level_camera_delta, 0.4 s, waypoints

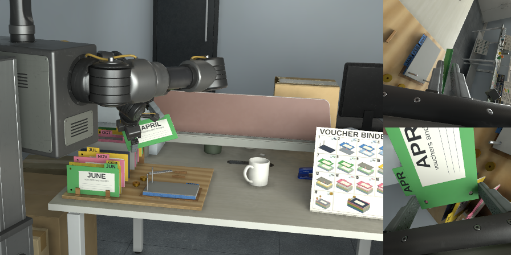R -210 527 1775, -12 70 71, 37 69 -62, 104. L -103 474 1857, 62 61 -49, 12 -69 -71, 14. Base. Camera 1489, 1 27 96, 100 -3 0

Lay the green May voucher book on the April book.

R499500500500500500491 L496497502500500500500 B500500500
